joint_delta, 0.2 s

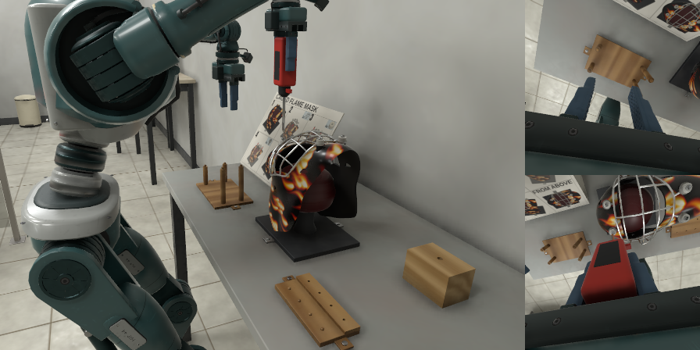R joints 119 8 -93 84 117 -94 70, 414 29 410, 2 -1 -100, 11 -99 1, 42. L joints 115 75 -109 128 -82 90 -111, 345 300 271, 1 0 -100, 30 -95 0, 46. Torso joints 403. Base. Camera 66 -847 489, 30 89 -35, 95 -32 2

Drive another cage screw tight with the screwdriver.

R490504495514491511506490 B500500500
